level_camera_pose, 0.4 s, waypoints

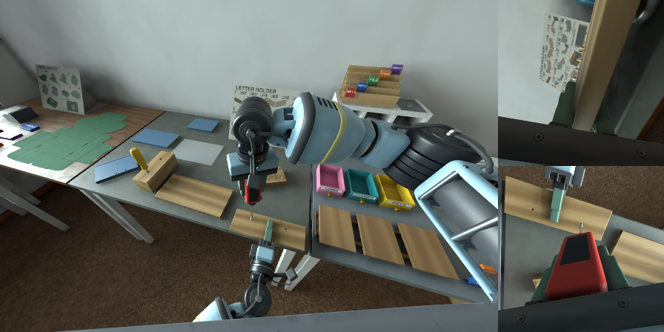R 8 366 281, 0 100 1, -97 0 -24, 42. L 73 551 264, 25 -1 97, 0 100 1, 16. Base. Head -3 45. Camera 1345, 0 70 71, 100 0 0
R502592320500600501403500476042 L518638316525499597500600501016 B500500500 E500500

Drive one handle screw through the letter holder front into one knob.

R502591320500600501403500476032 L518638316525499597500600501000
